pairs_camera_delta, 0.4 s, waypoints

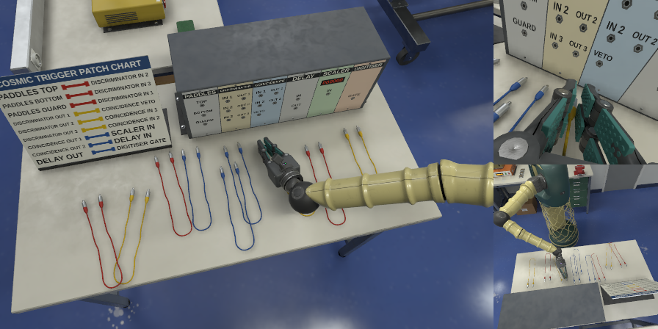R 57 -53 1058, -43 -61 66, 90 -39 22, 10. Camera 989, 2 -44 -90

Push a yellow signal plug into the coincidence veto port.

position x=+2 y=-34 z=-22 rotation rx=-0.3 ry=+6.3 rz=+11.9 grip=-10
